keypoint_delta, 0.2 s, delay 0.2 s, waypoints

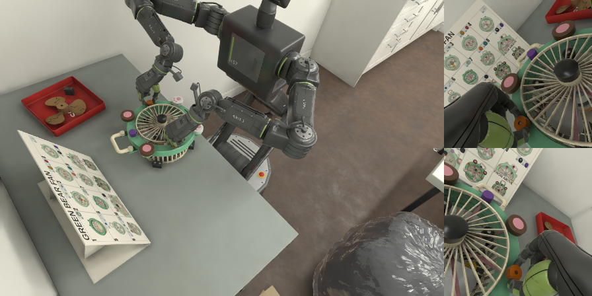R -188 832 837, 0 100 2, -88 1 -48, 8, tips 14 30 124, 15 62 125, 6 44 65, -10 41 58, -21 40 52. L -65 830 643, -1 100 0, 93 0 36, 7, tips 18 -33 124, 15 -66 125, 7 -44 64, -10 -41 58, -21 -40 52. Base. Camera 962, 9 79 60, 99 -12 0

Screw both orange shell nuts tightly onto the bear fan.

R501500498493500490503500510t506524492i503479492m500501497r499501498l500502498 L500500499494501493504501511t497479492i504521492m500500499r499499498l500499499 B500500500
